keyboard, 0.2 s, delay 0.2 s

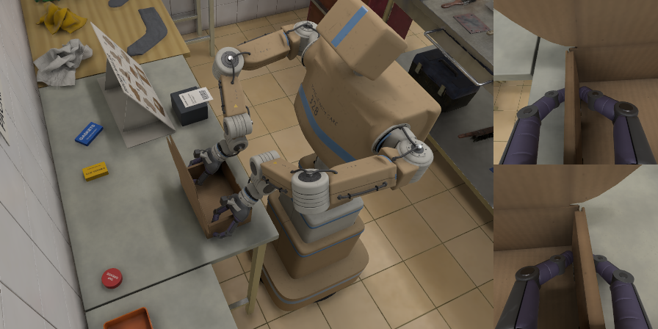R -149 1172 810, -68 70 -20, -31 -4 95, 4, tips 0 -9 145, 0 11 146. L -48 1161 606, -62 70 -36, -44 6 89, 5, tips 0 11 145, 0 -10 145. Base. Camera 1189, 4 80 60, 100 -5 0

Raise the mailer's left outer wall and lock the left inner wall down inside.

R> x3 L> a1 f3 s1 j1 x5 index 0 1 -1
